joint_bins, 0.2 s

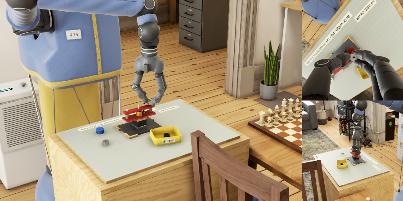R joints 115 16 -104 105 -78 21 131, 694 47 121, 0 -1 -100, 68 73 -1, 11, tips 0 -18 176, 15 15 178, -15 16 178. Torso joints 525. Camera 2249 -754 894, -81 42 -41, 47 88 -1

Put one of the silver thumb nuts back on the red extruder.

124 129 133 128 124 124 197 19 128 123 130 128 131 129 128 132 129 128
